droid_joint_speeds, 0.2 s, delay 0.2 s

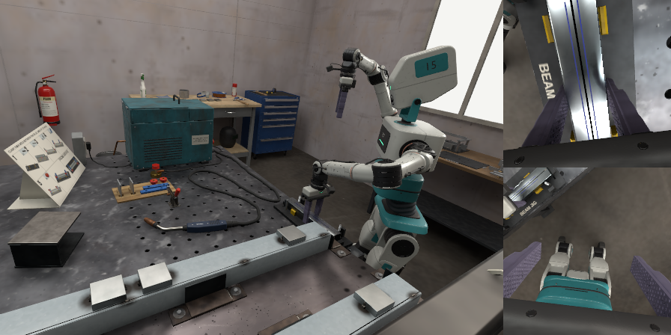R joints 152 3 -115 67 -27 102 -124, 373 -4 472, 0 0 -100, 0 -100 0, 128. L joints 94 59 -112 111 85 -72 7, 416 284 32, 1 -1 -100, 71 70 0, 50. Torso joints 396. Base. Camera 484 1420 719, 18 -90 -39, -97 -24 10

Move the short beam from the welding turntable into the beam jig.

[-0.01, -0.01, 0.00, -0.01, 0.00, 0.00, 0.00, 0.00, -0.03, -0.01, 0.00, -0.05, 0.03, 0.01, -0.05, 0.49, 0.000, 0.000, 0.000, 0.00]
